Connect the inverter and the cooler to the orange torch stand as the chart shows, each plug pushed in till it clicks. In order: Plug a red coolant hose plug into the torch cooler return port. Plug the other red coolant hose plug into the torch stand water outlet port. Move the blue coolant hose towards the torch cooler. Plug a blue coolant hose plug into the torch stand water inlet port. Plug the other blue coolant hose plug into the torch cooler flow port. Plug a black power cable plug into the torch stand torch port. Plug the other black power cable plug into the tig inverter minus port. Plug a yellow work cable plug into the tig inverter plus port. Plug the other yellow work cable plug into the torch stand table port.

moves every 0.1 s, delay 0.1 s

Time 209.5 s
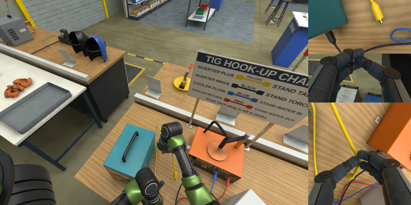C548 R524702337538592510589461523000t500490646i512504647m488506647e547659255 L488710277472596506571525435000t500500641i512499645m488500645e422657234

Lm500496502
Lt500505502m500496501
Lt500506502m500496501
Li500496501
Lm500496502
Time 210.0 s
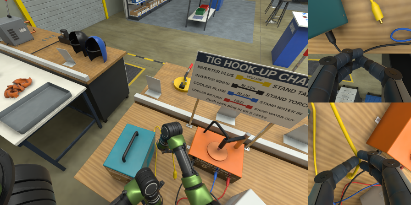C548 R524702337538592510589461523000t500490646i512504647m488506647e547659255 L488710277472596506571525435000t500501641i512498645m488499645e422657234

L501501500500498500500t500509502i500492502m500492502
L503504502500495501500t500517503i500484503m500484503
L507508506499489501500t500525503i500477503m500476503
L511513509499483502500t500520502m500480501
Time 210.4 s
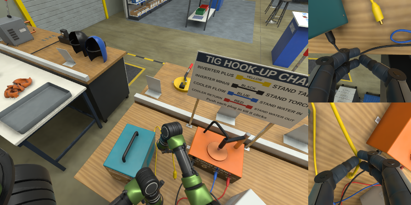C548 R524702337538592510589461523000t500490646i512504647m488506647e547659255 L489710277471596505573525437005t500511643i512489647m488490647e423657234

Rm500471482 L514517512499477502500t500511501m500488500
L516520514499474503500t500503501i500496500m500496500
L516521515499472503500i500500499
L516521516498472503500m500501499
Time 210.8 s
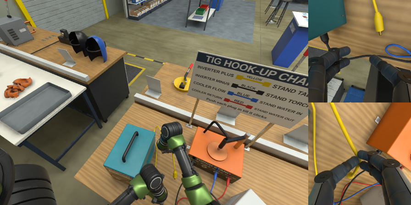C548 R524702337538592510589461523000t500490646i512504647m488506647e547659255 L493716281468595495587527458034t500526645i512475648m488475648e428659237

L516520515499473502500t500499500m500501499
L515519514499475502500t500499500m500501499
L512516511499479502500t500499500
L509512508499485501500i500501500m500501500
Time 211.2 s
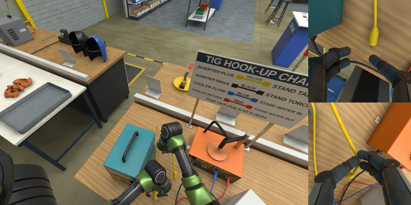C548 R524702337538592510589461523000t500490646i512504647m488506647e547659255 L499724287468593482595530489031t500525645i512476647m488476647e436661242

L505507504500491500500t500499501
hold
Lt500499500
hold
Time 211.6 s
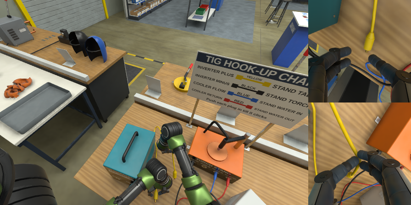C548 R524702337538592510589461523000t500490646i512504647m488506647e547659255 L501726288470593479595530497030t500524646i512477647m488477647e437661243

hold
hold
R501499500 L501499500 B499500501
R502499501 L502499501 B498501501
R504499502 L503499502 B496501502
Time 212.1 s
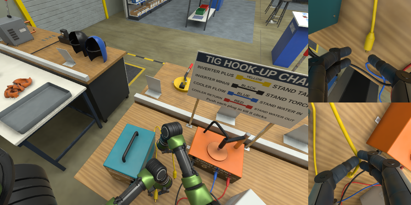C548 R524702337538592510589461523000t500490646i512504647m488506647e547659255 L501726288470593479595530497029t500524645i512477647m488477647e437661243

R505499503500501500500 L504500504 B495501503
R506499504 L505500505500501500500 B494501504
R508499506 L506500507 B493502504
R509499508500501500500 L507500508500502500500 B491502505
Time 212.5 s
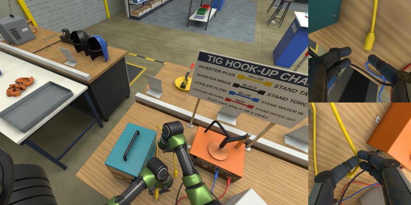C548 R526702338538592509589461522000t500490646i512504647m488506647e547659256 L502726290470593479595530496029t500524645i512477647m488477647e439662244

R511499509500502500500 L508499510 B490502506
R511499509 L509499510500502500500 B489503507
R513499510501502500500 L510499511 B488503507
R514499511501502500500 L511500513501502500500 B487503508
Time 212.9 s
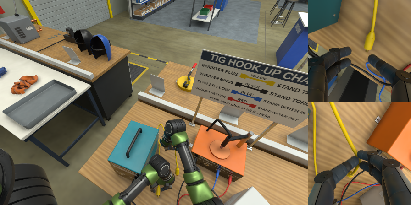C548 R530702342538592509590461520000t500490646i512504647m488506647e547658258 L505726294469593480595530494029t500524645i512477647m488477647e442662247

R515499512500502500500 L512500514501502500500 B486503509
R517499512500502500500 L513499515500502500500 B486504509
R517499513500502500500 L514499515500502500500 B485504509
R518499513500502500500 L514499516500503500500 B484504509
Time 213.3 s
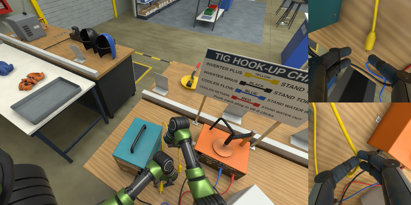C548 R534702346538592508590461518000t500490646i512504647m488506647e548657261 L508726298469593481595530493029t500524645i512477647m488477647e446662251

R518499514500502500500 L515500516 B483503510
R519498514500503500500 L515499516500503500500 B484504510
R520499514 L516499516 B484504510
R520499514500503500500 L516499517500503500500 B483504510
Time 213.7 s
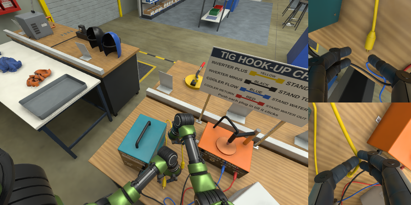C548 R541702351538592507591461516000t500490646i512504647m488506647e549656265 L514726304468593481595530490029t500524645i512477647m488477647e452662257

R520499515 L516500517 B482504511
R520499513501503499500 L516499516501503500500 B483504510
R519498513 L516499516 B484504510
R519498513500502500500 L516499516501503499500 B484504510
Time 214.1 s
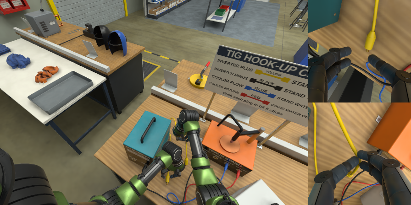C548 R548702356539592506591461513000t500490646i512504647m488506647e551654269 L519726310467593482594531487029t500524645i512477647m488477647e458660263

R519499513500502500500 L515500516 B484504510
R519499513500503500500 L515499515500503500500 B484503509
R518499511 L514499514 B485503509
R517499510500502500500 L514499512500502500500 B486503509
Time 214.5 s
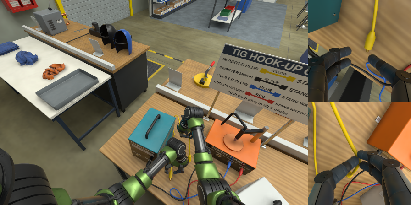C548 R555702361539592504591461510000t500490646i512504647m488506647e553652274 L525726316467593484594531484029t500524645i512477647m488477647e465658269

R516499510500502500500 L513499511500502500500 B487503508
R515499509500502500500 L512499511500502499500 B488503507
R514499509 L511499511500502500500 B489503507
R512499507500501500500 L510500510 B490503506
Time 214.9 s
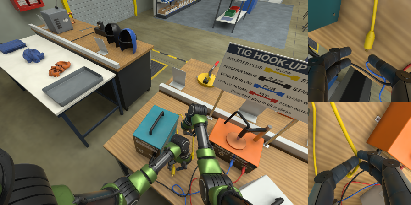C548 R560702364539592503592461508000t500490646i512504647m488506647e554650277 L529726320466593484593531482029t500524645i512477647m488477647e469656273

R511499506500501500500 L509500508501501500500 B491502505
R509498505500502500500 L508499506 B492502505
R508498505 L507499505500501499500 B493501504
R507499503 L505499504500501500500 B495501503
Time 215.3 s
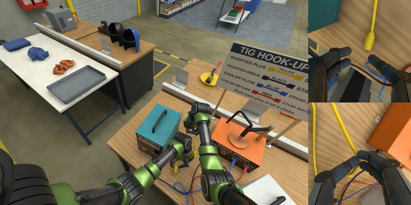C548 R565702367539592503592461506000t500490646i512504647m488506647e556649280 L533726324466593485593531481029t500524645i512477647m488477647e473654277

R505499502 L503500503500501500500 B496501502
R503499501 L502499502
R501499501 L501499502 B499500501
hold
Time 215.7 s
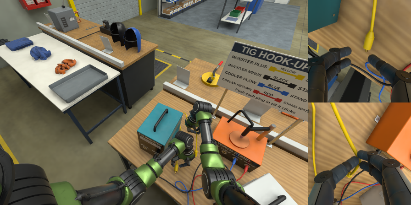C548 R567702368539592502592461506000t500490646i512504647m488506647e557648281 L534726325466593485593531480029t500524645i512477647m488477647e475653278

hold
hold
L499499498
hold
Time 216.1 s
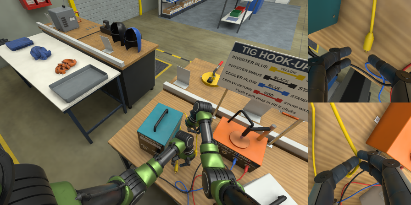C548 R567702368539592502592461506000t500490646i512504647m488506647e557648281 L534726325466593485593531480029t500524645i512477647m488477647e475653278

hold
hold
hold
hold
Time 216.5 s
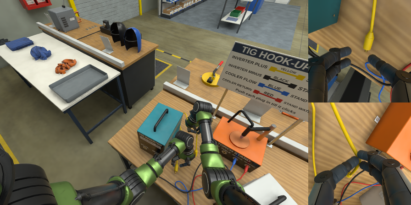C548 R567702368539592502592461506000t500490646i512504647m488506647e557648281 L534726325466593485593531480029t500524645i512477647m488477647e475653278

hold
hold
L499503499500502499500
L499508499499505497500
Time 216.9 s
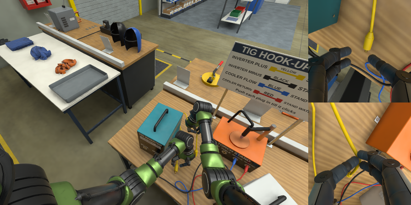C548 R567702368539592502592461506000t500490646i512504647m488506647e557648281 L534726325466593485593531479029t500524645i512477647m488477647e475653278

L499516498498509495500
L500522498498512494500
L500526499498512494500
L500526499498511494500
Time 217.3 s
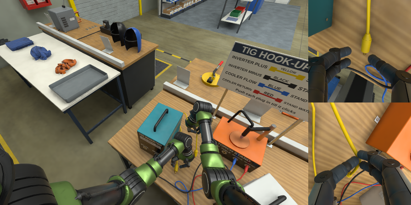C548 R567702368539592502592461506000t500490646i512504647m488506647e557648281 L535732325470594487592525469029t500524645i512477647m488477647e475652280

L499523499
L499519499499504497500
L499514499
L499510499
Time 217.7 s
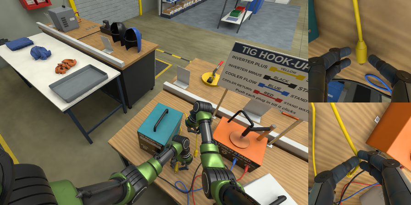C548 R567702368539592502592461506000t500490646i512504647m488506647e557648281 L535740325473595487590520461029t500524645i512477647m488477647e477651282

hold
hold
hold
Lt500497501i500504500m500504500
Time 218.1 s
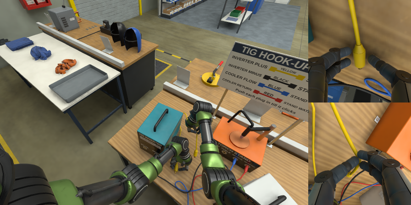C548 R567702368539592503592461506000t500490646i512504647m488506647e557648281 L535742325473596487590520461028t500523645i512477647m488477647e478651283

Li500505500m500505500
Lt500496501i500505500m500505500
Lt500495500i500505500m500505500
Lt500495500i500505500m500505500
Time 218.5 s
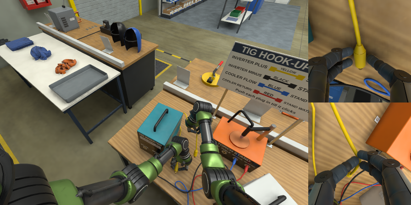C548 R567702368539592502592461506000t500490646i512504647m488506647e557648281 L535742325474596487590520461021t500520646i512481647m488482647e477650283

Lt500500499i500501500m500505500
Lt500501500i500500499m500505500
Lt500492497i500508497m500505498
Lt500478491i500518493m500515493
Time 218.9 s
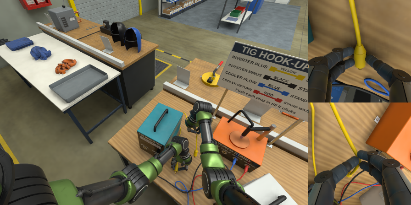C548 R567702368539592502592461506000t500490646i512504647m488506647e557648281 L535742325473596487590520461018t500519645i512481647m488485647e478651283

Lt500467482i500527488m500524488
Lt500465479i500529486m500526486
Lt500467480
Lt500468481
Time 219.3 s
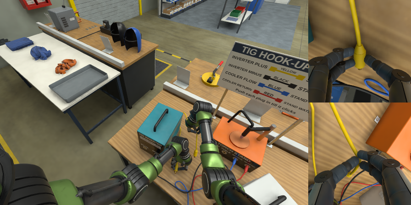C548 R567702368539592502592461506000t500490646i512504647m488506647e557648281 L535742325473595487590520461014t500516644i512483646m488486646e477650283

hold
hold
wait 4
R499499498500501500500 L499496498
R499499497 L499491497501500500500
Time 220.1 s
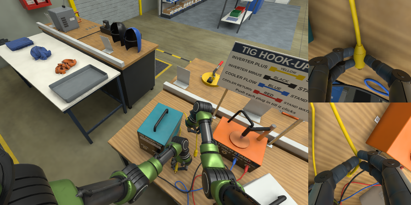C548 R567702368539592502592461506000t500490646i512504647m488506647e557648281 L535742325473595487590520461014t500515644i512483646m488486646e477651282

R499498495500503501500 L499485495
R498498493501503501500 L498480493502501500500
R498498492501505501500 L497476491502502501500
R498499491500505501500 L496474491503503501500
